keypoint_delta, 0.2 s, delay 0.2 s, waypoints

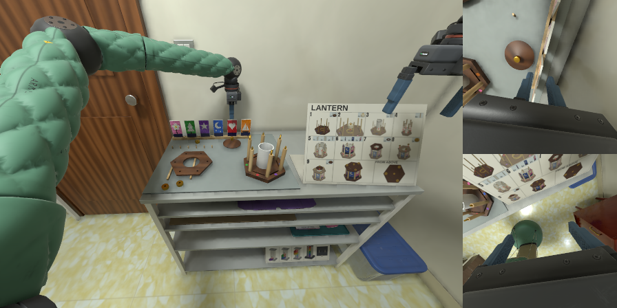R 430 126 347, 0 100 0, 99 0 -16, 110. L 0 302 756, 0 100 0, -4 0 100, 28. Base. Camera 447, 0 59 81, 100 0 0

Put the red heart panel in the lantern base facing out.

R500500500 L502502499500501501499501501 B500500500
